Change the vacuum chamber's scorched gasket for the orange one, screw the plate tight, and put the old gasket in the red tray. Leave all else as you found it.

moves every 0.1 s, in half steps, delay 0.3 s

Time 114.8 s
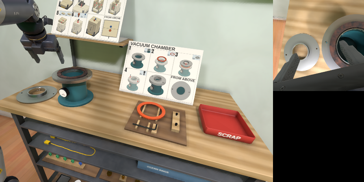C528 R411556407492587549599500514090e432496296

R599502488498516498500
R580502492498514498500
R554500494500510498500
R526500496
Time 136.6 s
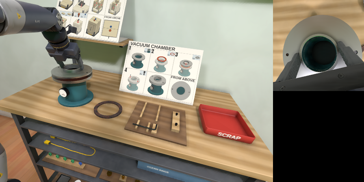C528 R431562409502587549600500496080e434497297

R502500498
hold
hold
R502504498500500500514
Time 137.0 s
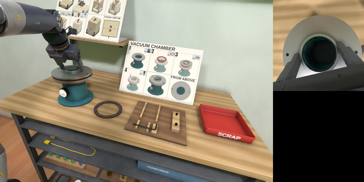C528 R431563409502587549600500496080e434497297

R502502498500500500510
hold
R500496500
R502480500
R508466497
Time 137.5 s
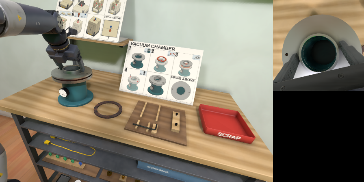C528 R431564409502587549600500496090e434497297

R527464494498504500500
R551472490494508501500
R584484483490514502500
R614496476488520502500
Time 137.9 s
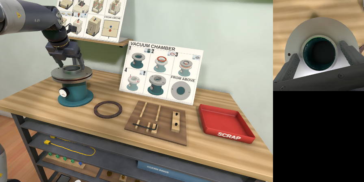C528 R431560409502587549600500496090e434496296

R627502474486522502500
R627506472486524502500
R627512472486524502500
R627518470486522502500
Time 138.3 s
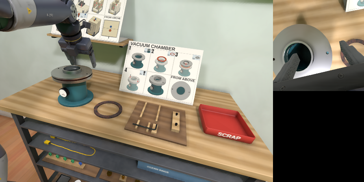C528 R449556406505590543599501485090e437496296

R625526468486522502500
R625532468486524502500
R621536469486524504500
R620538467486524504500
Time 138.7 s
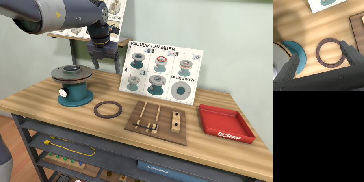C528 R477559399509594532595501469090e442498301

R620540467486524504500
R618540467487524506500
R618540467489524508500
R618540467489522508500
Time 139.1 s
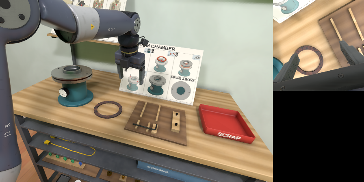C528 R504566392511597520588501452090e453501309

R617540469489522508500
R615540470489524508500
R599540472491522507500
R579544477493518505500
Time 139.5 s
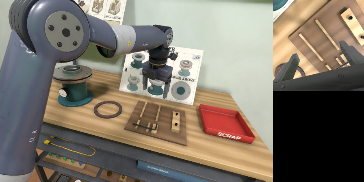C528 R530575385507599510578501438090e469510317

R546542487495514505500
R517536493496510503500
R502520498498504500500
hold
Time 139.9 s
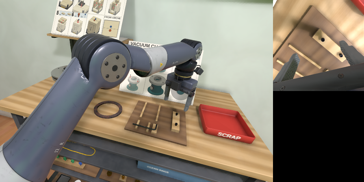C528 R553585379502600502567501426090e487524323

hold
hold
hold
hold
